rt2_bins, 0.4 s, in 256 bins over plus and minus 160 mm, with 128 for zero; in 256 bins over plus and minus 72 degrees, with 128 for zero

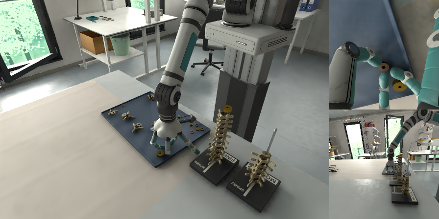R 637 228 9, 0 0 -100, 95 31 0, 23, tips 0 -20 133, 111 -36 131, 11 16 133, -11 16 132, -111 -36 131. Base. Camera 974 721 626, -45 -68 -59, -83 56 -2

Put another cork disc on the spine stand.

0 128 128 123 128 128 128 217 128 128 128 128 128 128 129 128 128 128 128 128 128 128 128 128 128 128
